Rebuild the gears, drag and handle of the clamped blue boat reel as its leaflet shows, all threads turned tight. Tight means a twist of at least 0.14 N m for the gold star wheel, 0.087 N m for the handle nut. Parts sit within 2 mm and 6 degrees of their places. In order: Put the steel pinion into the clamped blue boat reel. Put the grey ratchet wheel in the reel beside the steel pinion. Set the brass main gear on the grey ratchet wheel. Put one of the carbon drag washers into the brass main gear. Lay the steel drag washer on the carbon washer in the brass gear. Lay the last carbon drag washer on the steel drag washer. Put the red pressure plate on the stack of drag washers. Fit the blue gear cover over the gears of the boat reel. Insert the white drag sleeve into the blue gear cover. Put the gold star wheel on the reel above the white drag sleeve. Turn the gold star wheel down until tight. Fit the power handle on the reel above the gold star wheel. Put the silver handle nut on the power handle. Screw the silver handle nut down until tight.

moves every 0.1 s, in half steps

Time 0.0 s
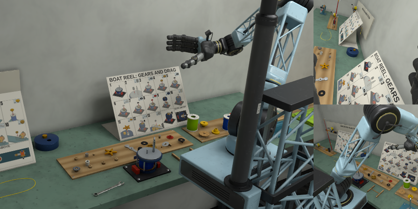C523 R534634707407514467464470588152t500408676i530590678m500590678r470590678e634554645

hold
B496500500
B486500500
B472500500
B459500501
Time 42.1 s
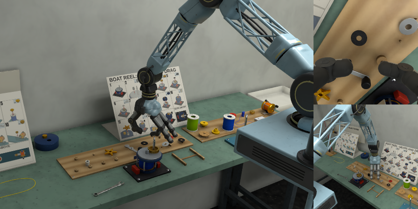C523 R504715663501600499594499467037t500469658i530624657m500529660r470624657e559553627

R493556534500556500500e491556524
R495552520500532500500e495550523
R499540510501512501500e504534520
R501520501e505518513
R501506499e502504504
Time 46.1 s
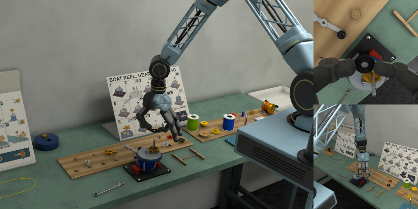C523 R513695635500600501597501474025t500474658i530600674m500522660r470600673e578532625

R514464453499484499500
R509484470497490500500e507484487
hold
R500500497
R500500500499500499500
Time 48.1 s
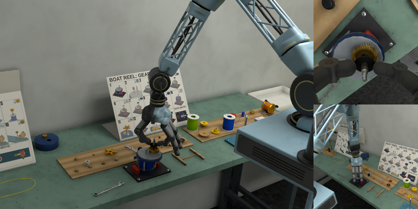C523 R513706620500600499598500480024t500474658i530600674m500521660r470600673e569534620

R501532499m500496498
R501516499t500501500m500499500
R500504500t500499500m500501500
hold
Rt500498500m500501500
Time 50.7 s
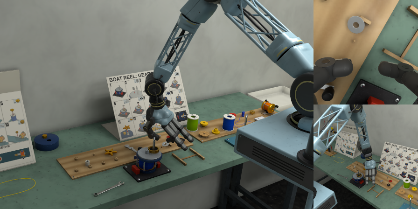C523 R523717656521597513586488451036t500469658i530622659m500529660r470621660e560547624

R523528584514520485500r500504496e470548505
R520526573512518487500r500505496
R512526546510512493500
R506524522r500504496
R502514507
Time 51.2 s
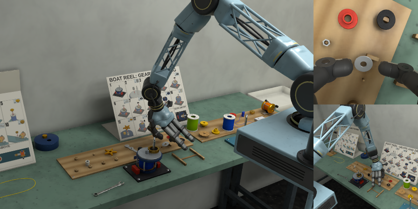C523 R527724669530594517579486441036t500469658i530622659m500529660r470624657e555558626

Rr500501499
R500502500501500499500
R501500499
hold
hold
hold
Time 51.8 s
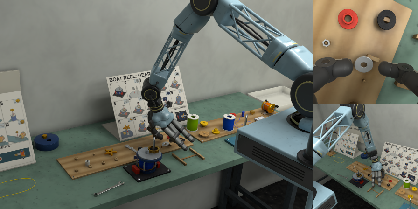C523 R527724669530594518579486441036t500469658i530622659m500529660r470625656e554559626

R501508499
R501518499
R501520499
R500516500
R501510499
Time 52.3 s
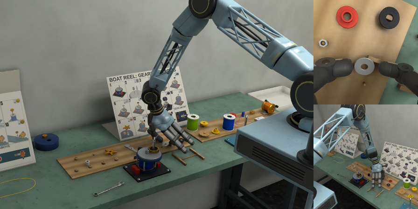C523 R527728669530594518579486441036t500469658i530622659m500529660r470625656e553562626

hold
hold
Rt500502500i500502498m500499501
Rt500505500m500496501
hold
Ri500503497m500495500
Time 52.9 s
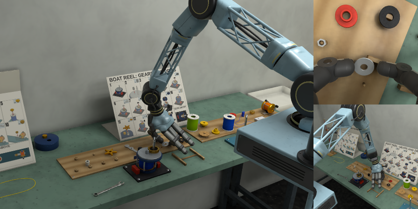C523 R528728669530594518579486441030t500472658i530621660m500526660r470625656e553562626

Rt500503500m500495500
Rm500495500
Rt500503499m500495500
Rt500504499m500495500
Rt500500499i500503497m500498499r500498502
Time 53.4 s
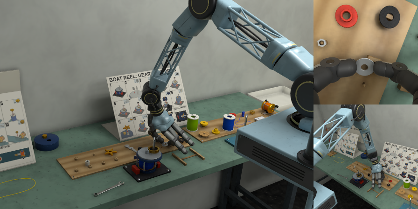C523 R528728669530594518579486441022t500475658i530621660m500521660r470625656e553562626

Rt500501499i500499501m500496498r500493506
R500500500t500501498i500496503
R500492500t500503498i500494505m500495498r500493506
R500482500t500503499i500494505r500492506
R499476499i500493505r500492506
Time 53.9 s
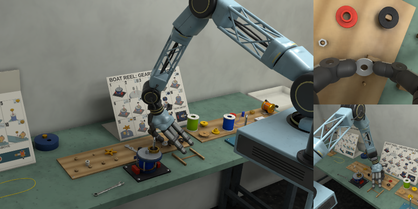C523 R528727669530594518579486441022t500475658i530615665m500520660r470617664e553561626

R498476496499500501500i500496503r500493505
R497474492499498501500i500497502r500493504
R495472485497496503500i500497502r500494503
R489464462495490506500i500498501r500495503
R484454441490484510500i500498501r500494503e522442482
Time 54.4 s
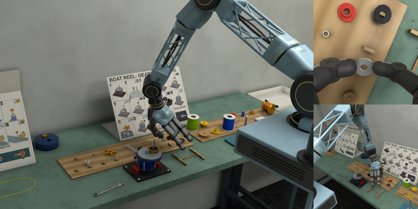C523 R527720666528595517581487443022t500475658i530610669m500520660r470606670e557553625

R480444424489480512500i500498501r500494503
R477440416486480512500i500497502
R476440415485480513500i500496502
R477440416485478513500
R477438416485478513500
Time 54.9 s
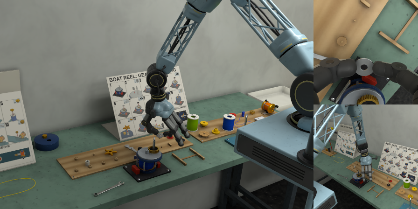C523 R520704642513599510592492463022t500475658i530604672m500520660r470600673e566535619

R476440415485478513500i500497501
R477446422486480515500i500496502
R481456433486482512500e537468496
R487484455490488507500e517490502
R492510479494494503500
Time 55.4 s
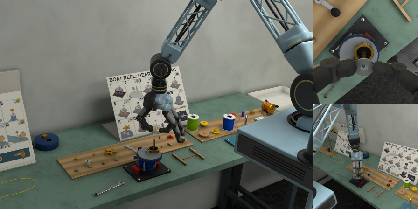C523 R514691624501600502598499479022t500475658i530600674m500520660r470600673e575525616

R495516493496498502500
R499506499
hold
hold
R500508497
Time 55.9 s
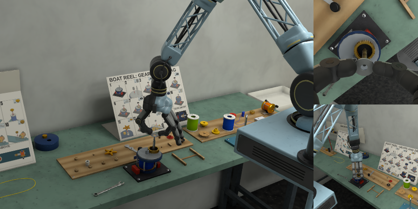C523 R514694622500600500598500481022t500475658i530600674m500520660r470600673e575527618

R501516496
R501522496
R499522499
R500522500
R500524500
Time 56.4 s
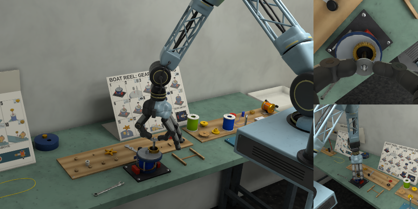C523 R514699621500600499598500481022t500475658i530600674m500520660r470600673e571530619

R501532499
R501540499
R500538500
R501532499t500502499m500496498
R500518500t500501500m500499500
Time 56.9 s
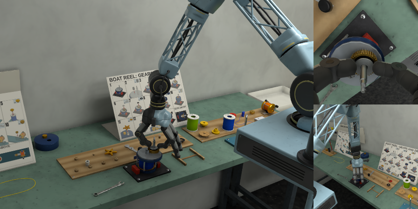C523 R514708622500600499598499480022t500475658i530600674m500520659r470600673e566536620

Rt500499500m500501500
R501504499
Rt500498501m500501500
Rt500497501m500502501
Rt500495501m500504501
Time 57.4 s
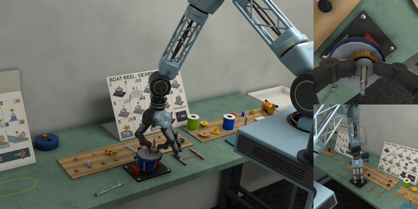C523 R514709621500600500598500480023t500474657i530600674m500521659r470600673e566536620

Rt500494501m500505501
Rm500505501
Rt500495502m500505501
Rt500495502
Rm500504501
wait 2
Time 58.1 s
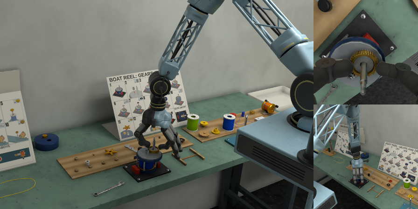C523 R514709621500600500598500480033t500469657i530600674m500525659r470600673e566536620

Rm500502502
R501502501t500499502i500517489m500503502r500519488
R505490507t500500502
R511482518t500501501i500516489r500517489
R523494543i500512491m500501500r500511491
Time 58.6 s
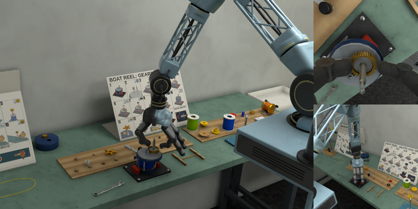C523 R514707622500600500598500480036t500468659i530614665m500528661r470616664e568535621

R538512568i500509493e534510534
R547524582t500500499e538520544
R548524586
R551524589
R550526590
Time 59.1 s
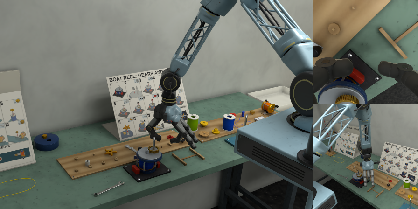C523 R527712644500600499598500481036t500469658i530624657m500528660r470624657e580541634

R551526589
R550526587
R551526586e550530541
R550524587e545532537
R546522583e545532534
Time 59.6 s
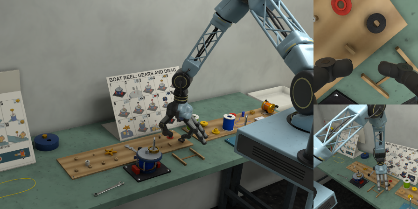C523 R540719668500600499598499481036t500469658i530624657m500528660r470624657e595550646

R542522572e542532531
R529524548e526528522
R514524524e508522512
R502516507e494510503
Re496500499
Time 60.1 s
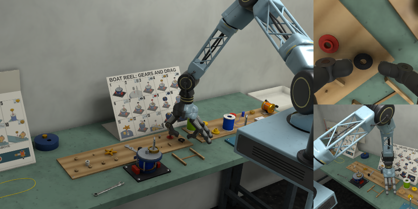C523 R546725679500600499598500481036t500469658i530624657m500528660r470624657e601557652

hold
hold
R497506497
R494514495
R496516496
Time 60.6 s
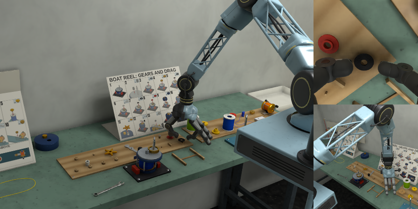C523 R546726679500600499598500480036t500469658i530624657m500528660r470624657e600558652

R499514499
R500508500
R500502500501500501500
hold
Rt500502500m500498500
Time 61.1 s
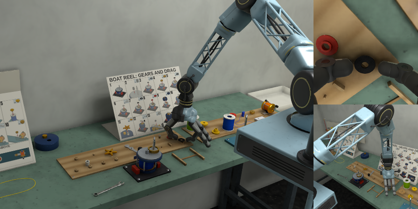C523 R546728679500600500598500481036t500469658i530624657m500528660r470624657e599560652

Rt500505500m500495500
Rm500495500
Rt500504500m500495500
Rt500503500m500495500
Rm500495500
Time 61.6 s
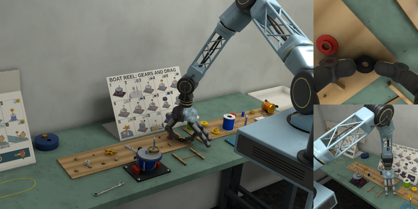C523 R546728679500600500598500481025t500474658i530624657m500522660r470624657e599559652

Rt500499500m500498500
Rt500500499i500499501m500497498r500499502
R500500500t500501498i500493506m500496497r500494505
R500492500r500493506
R500482500t500503499i500492506m500496499r500492506
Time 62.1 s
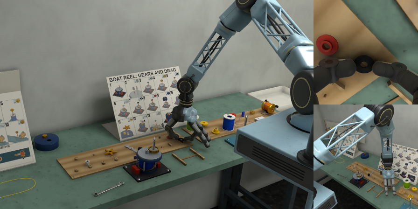C523 R546728679500600500598500481023t500474657i530621660m500520659r470621659e599559652

R498478496i500492506r500492506
R495478487i500492506r500492506
R485474469t500504499i500492505m500495498r500492505
R473468453i500492505m500495498r500492505
R462460435i500494504r500492505
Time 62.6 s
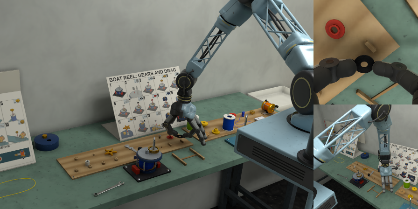C523 R543720673500600500598500480023t500474658i530608670m500520660r470608669e597552648

R458456425i500493504r500493504
R456454421i500495502r500494504e459450453
R456452421499500499500e460452452
R453452421i500498501
R455452422
